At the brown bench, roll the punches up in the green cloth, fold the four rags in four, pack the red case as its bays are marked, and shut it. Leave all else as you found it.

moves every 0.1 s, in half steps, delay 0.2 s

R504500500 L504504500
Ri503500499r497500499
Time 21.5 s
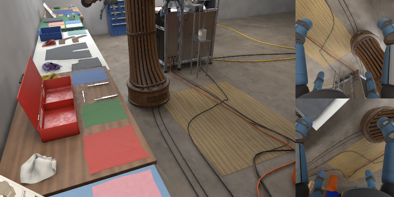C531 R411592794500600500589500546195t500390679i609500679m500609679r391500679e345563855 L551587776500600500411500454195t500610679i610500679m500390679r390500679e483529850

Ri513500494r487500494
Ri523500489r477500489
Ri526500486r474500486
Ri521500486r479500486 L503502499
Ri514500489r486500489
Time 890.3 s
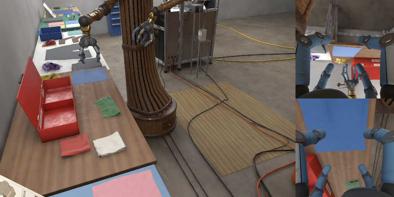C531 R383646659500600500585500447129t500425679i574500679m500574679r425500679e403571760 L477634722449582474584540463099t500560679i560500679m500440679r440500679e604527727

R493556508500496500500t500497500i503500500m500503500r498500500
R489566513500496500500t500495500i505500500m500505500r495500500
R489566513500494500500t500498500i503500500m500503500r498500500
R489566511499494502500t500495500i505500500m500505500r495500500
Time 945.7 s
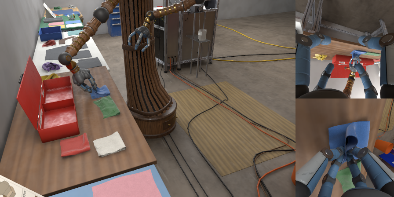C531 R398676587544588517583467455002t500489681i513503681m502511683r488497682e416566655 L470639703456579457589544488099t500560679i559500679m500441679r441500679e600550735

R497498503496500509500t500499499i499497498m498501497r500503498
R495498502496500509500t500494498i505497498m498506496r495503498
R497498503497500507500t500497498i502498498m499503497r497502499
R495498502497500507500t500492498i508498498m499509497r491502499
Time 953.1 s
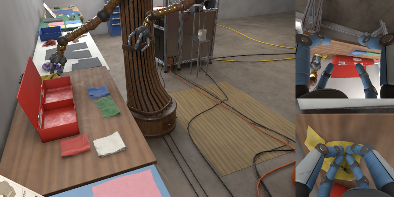C531 R302678662460591486584530455014t500484679i516500679m500517679r483500679e403580739 L470639703456579457589543488099t500560679i559500679m500441679r441500679e600550735

R503510499e505506487
R502504501
hold
hold
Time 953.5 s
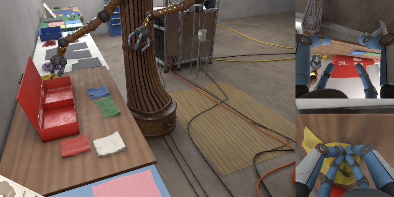C531 R302680662460591486584530455012t500484679i516499678m500516678r483500679e404581737 L470639703456579457589543488099t500560679i559500679m500441679r441500679e600550735

Ri502501501m500502501e492494499
R500500500e482482504
Re474474505
Re474470505
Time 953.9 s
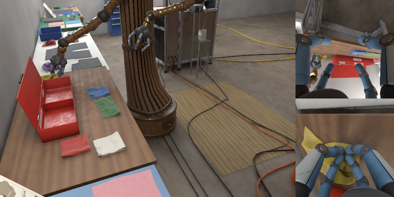C531 R302681662460591486584530455012t500484679i516499678m500515678r483500679e404580737 L470639703456579457589543488099t500560679i559500679m500441679r441500679e600550735

R501500503i503501501m501503501e473468505
Re473468505
R511500504i503501502e484478509
R531500509m501503502
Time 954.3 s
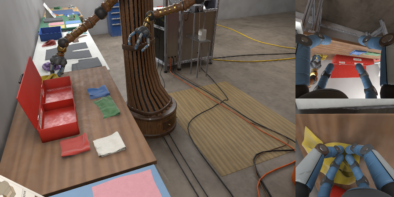C531 R302681662460590486584530455013t500484679i516500678m500516678r483500679e398574739 L470639703456579457589543488099t500560679i559500679m500441679r441500679e600550735

R547500511i503502502m501503502
R551500513m501503502
R551500513i504502502
R549502512
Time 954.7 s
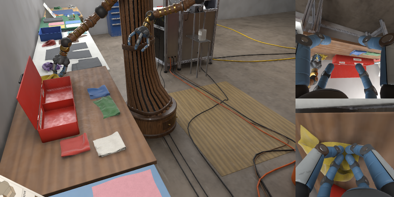C531 R309680664460590486584530455013t500484679i516500679m500516679r483500679e398573745 L470639703456579457589543488099t500560679i559500679m500441679r441500679e600550735

R549502512
R549502512
R549502512
R550502510
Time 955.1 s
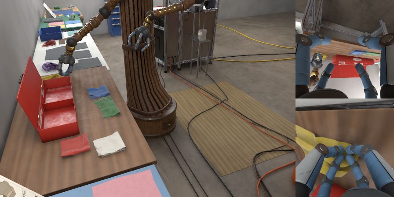C531 R319680666460590486584530455013t500484679i516500679m500517679r483500679e404576752 L470639703456579457589543488099t500560679i559500679m500441679r441500679e600550735

R552502511e533518525
R551502513m501503501e534518523
R549502512i504502502e532514523
R549502512
